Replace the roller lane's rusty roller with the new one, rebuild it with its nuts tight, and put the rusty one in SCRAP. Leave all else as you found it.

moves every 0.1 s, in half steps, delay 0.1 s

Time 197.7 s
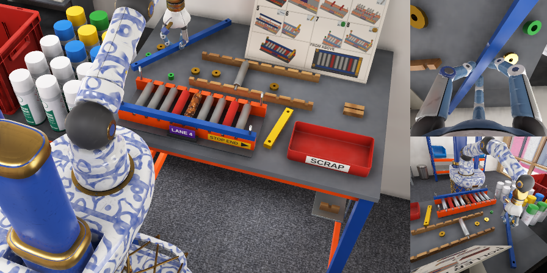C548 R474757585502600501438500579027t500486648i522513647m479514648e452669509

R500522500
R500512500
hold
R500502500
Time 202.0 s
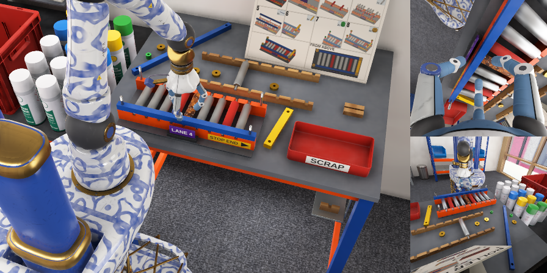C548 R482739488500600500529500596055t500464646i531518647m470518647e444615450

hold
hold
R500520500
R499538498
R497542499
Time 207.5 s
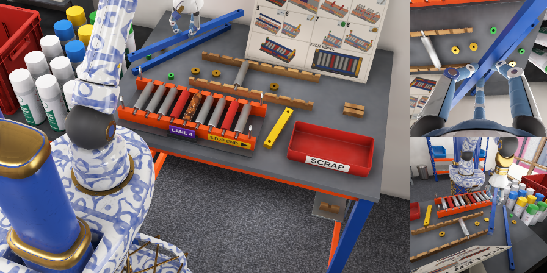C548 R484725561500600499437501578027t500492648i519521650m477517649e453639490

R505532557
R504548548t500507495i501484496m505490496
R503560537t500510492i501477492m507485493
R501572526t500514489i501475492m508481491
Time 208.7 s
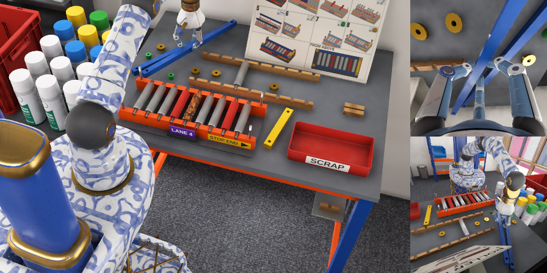C548 R485752578500600500437500578026t500485648i522511647m481514647e457665506

hold
R499516503500508500500
R499532506500514500500
R499538506500512500500
R499532503500508500500
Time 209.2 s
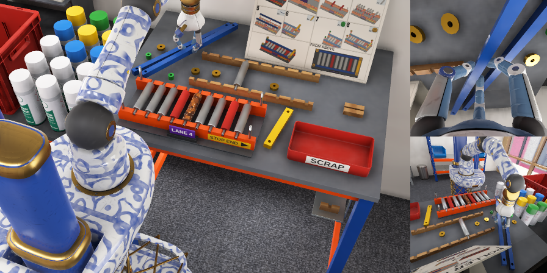C548 R485755578500600500440500580026t500485648i522511647m481514647e457667507

R498524501
R500514500500502500500
R499504498
hold
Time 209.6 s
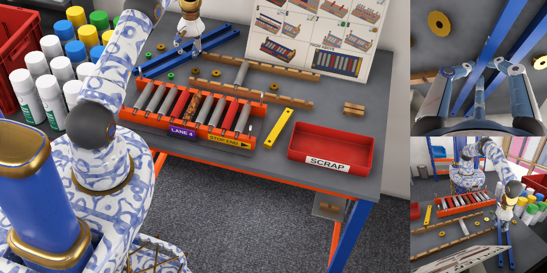C548 R485761579500600500445500583026t500486648i522511647m481514647e457671508

Ri495501499m498495500
Ri493501499m497492500
R500502500t500526485i494499499m501495500
Rt500502499i497493499m501490499
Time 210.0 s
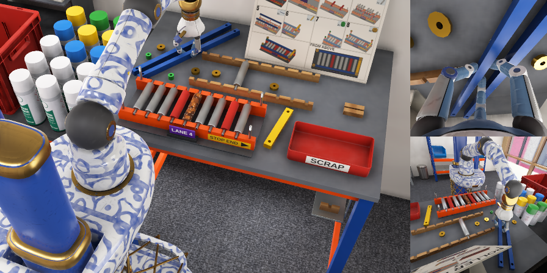C548 R485761579500600500445500583027t500491646i522518648m480520647e457671508

Rt500489504i500492499m503494498
Rt500489504i501493499m502494499
R500500500t500493501i502496499m500496499
Rt500496500i503498500m497498500
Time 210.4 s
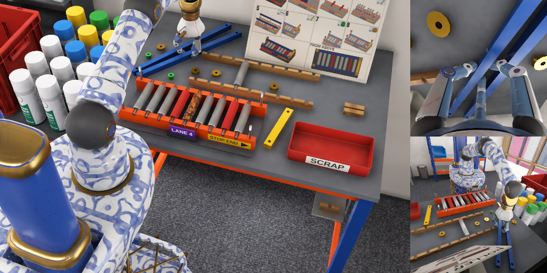C548 R485761579500600500445500583030t500486648i521518647m480519647e457671508

R498500501t500493500i507499500m494500500
Rt500485499i511502499m490502500
Rt500483499i513504499m487504500
Rt500488499i508504500m491502500
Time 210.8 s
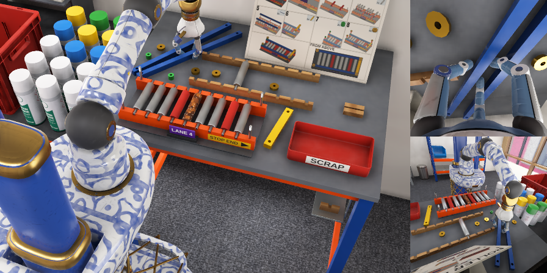C548 R485762579500600499445500583042t500476648i527517647m475518647e457671508

Ri503501500m497500500
R500496500t500505500i497498500m503497500
R500478500t500505500i491495500m509494500
R499460496t500505500i489494500m509494500
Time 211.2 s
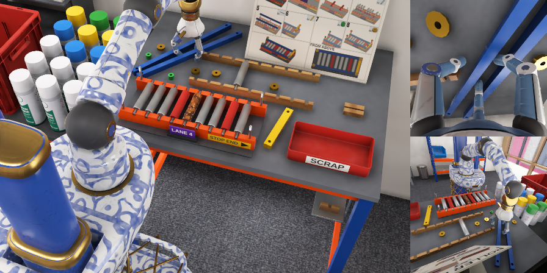C548 R485761579500600499445500583058t500466647i534519647m468519647e457671508

R500456478500494500500t500504500i495498500m505497500
R501460458500488500500i495497500m503498500
R501468430500480500500t500509497i489494496m511494495
R501474405500474500500t500501500i498499500m502499500
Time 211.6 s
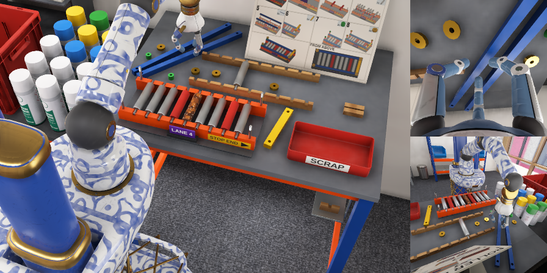C548 R485753575500600500441500581041t500473647i525515647m476514647e456661504

R500478389498470501500e493406437
R500482382498470501500e494416434
R499484380498470501500
R500484379498468501500
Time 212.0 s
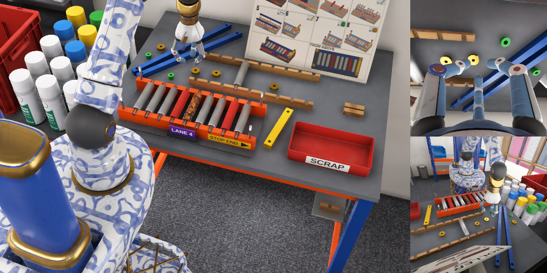C548 R485749553500600501426500567035t500474646i523513647m478513647e456641491

R500484379498468501500
R501484381498468501500
R501486384497470499500
R500488386497470499500
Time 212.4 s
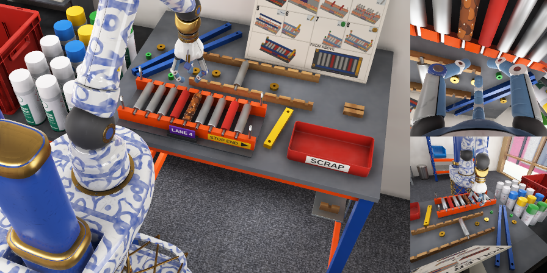C548 R485745528500600502413499548036t500474647i523513647m478513647e456628474

R499494406497476502500
R500500428497482502500
R502506457497488499500
R501508480
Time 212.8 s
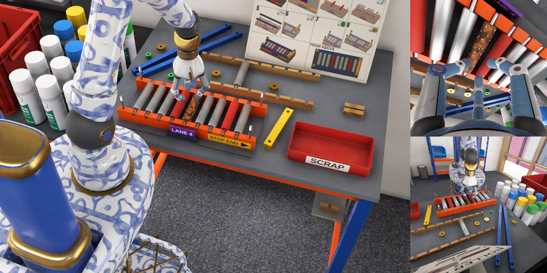C548 R485744507500600501405500532036t500474647i523513647m478513647e455621462

R500506493498498501500
hold
hold
hold
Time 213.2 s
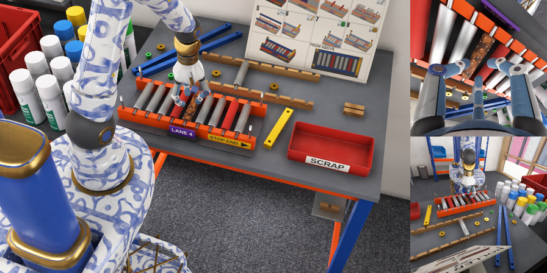C548 R485745505500600500404500529036t500474647i523513647m478513647e455621461

hold
R502520499
R502538499
R500538500
R499526498
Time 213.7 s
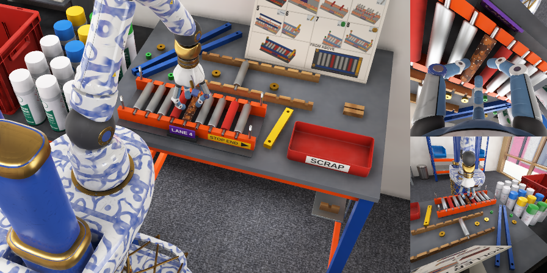C548 R486749505500600500404500529036t500474647i523513647m478513647e457623464

R499518498
R499514498m499501500
hold
Rm499502500
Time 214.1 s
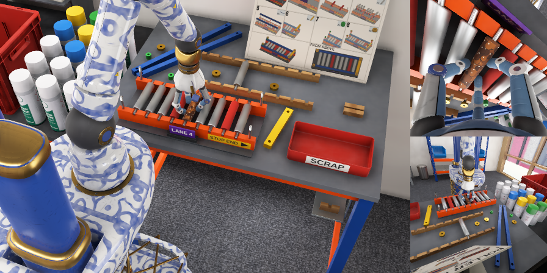C548 R486753504500600500404500529035t500474646i523512646m478512647e459624466

hold
hold
Rt500518500i489495501m510496501
Rt500519500i485494501m515495501
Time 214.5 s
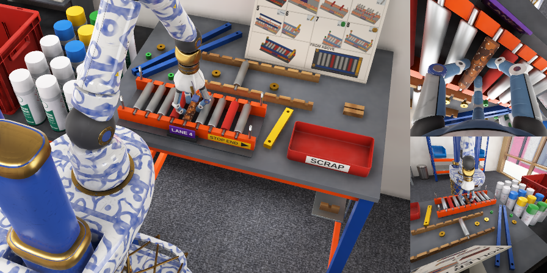C548 R486753504500600500404500529035t500474646i523512646m478512646e459624466

R498506501
Ri483488495m518490496
Ri486485491m515487492
Ri492484491m509486491
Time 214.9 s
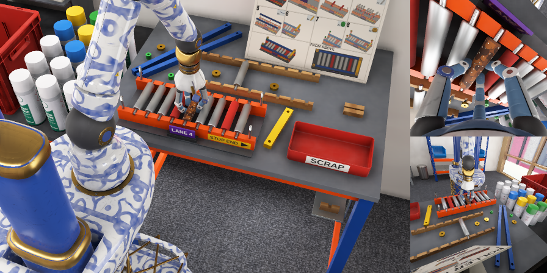C548 R486753504500600500404500530025t500477652i514513650m486513650e459624466

hold
hold
hold
hold
